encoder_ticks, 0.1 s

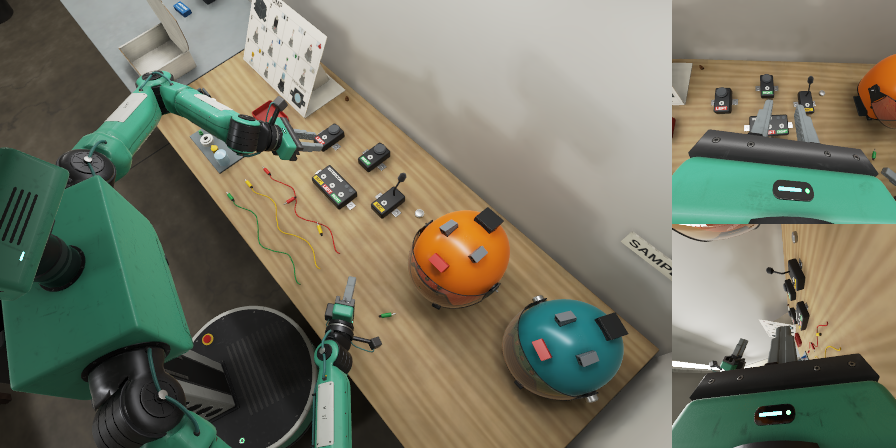R joints 34 54 -80 116 -69 -15 31, 498 -86 133, 61 77 -18, -17 -10 -98, 0. L joints 52 57 -58 132 -151 81 67, 575 248 300, 76 0 -65, 0 -100 0, 33. Torso joints 741. Base. Camera 412 -460 1205, 10 45 -89, 89 -44 -12
2435,2660,1140,3365,1263,1874,2399,0,2638,2700,1384,3552,326,2972,2806,33,741,0,0,2048

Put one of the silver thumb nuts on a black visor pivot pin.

2377,2643,1158,3375,1274,1802,2201,0,2638,2700,1383,3552,325,2971,2806,33,742,0,0,2048
